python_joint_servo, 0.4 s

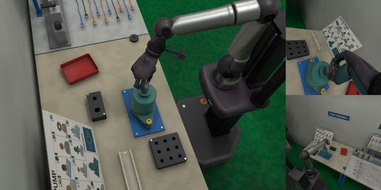R joints 34 -1 27 101 31 55 -56, 481 40 1092, 0 0 -100, 80 60 0, 27, tips 16 25 124, 23 67 125, 5 66 125, -10 43 56, -22 42 51. Torso joints 595. Base. Camera 686 576 2022, -17 -46 -87, -96 28 4
arm.servo_j([0.602, -0.018, 0.477, 1.760, 0.536, 0.965, -0.977])
arm.gripper.move(0.027)
arm.move_thumb(0.016, 0.025, 0.124)
arm.move_index(0.023, 0.067, 0.125)
arm.move_middle(0.005, 0.066, 0.125)
arm.move_ring(-0.010, 0.043, 0.056)
arm.move_little(-0.022, 0.042, 0.051)
torso.move(0.595)
base.move(0.000, 0.000, 0.000)

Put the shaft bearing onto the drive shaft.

arm.servo_j([0.594, -0.002, 0.478, 1.814, 0.550, 0.903, -1.010])
arm.gripper.move(0.012)
arm.move_thumb(0.017, 0.047, 0.118)
arm.move_index(0.022, 0.057, 0.122)
arm.move_middle(0.005, 0.055, 0.121)
arm.move_little(-0.021, 0.042, 0.051)
